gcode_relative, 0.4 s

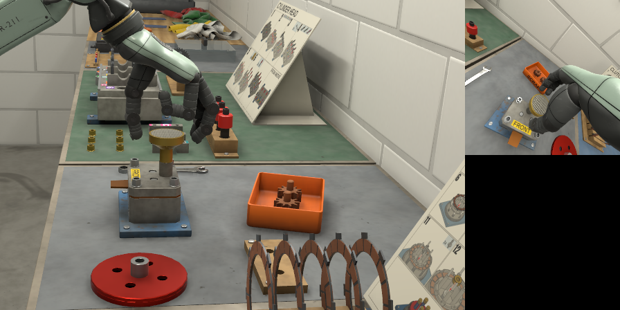R 514 201 148, -1 0 -100, 89 45 -1, 76, tips 19 8 149, 31 103 150, 8 103 150, -13 49 80. Camera 911 -761 452, -27 91 -31, 95 30 5

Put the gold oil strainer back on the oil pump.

G91 G1 X-15.2 Y-8.2 Z58.7 A0.0 B0.0 C0.0 S74.8
M100 (thumb) -0.1 0.9 0.0
